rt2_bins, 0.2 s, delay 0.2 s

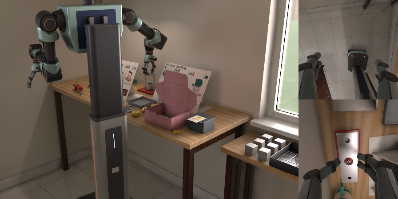R 400 -617 157, -1 1 -100, -19 98 1, 38, tips 0 -27 145, 12 28 146, -12 28 146. L 472 211 189, 0 0 -100, 0 -100 0, 126, tips 0 75 145, 12 -74 147, -12 -74 147. Base. Camera -1710 748 796, 80 -51 -32, -55 -84 -1

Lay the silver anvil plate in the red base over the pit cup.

0 129 128 112 128 128 128 209 128 128 128 128 128 128 128 128 128 128 128 128 128 128 128 0 128 128 128 128 128 128 128 128 128 128 128 128
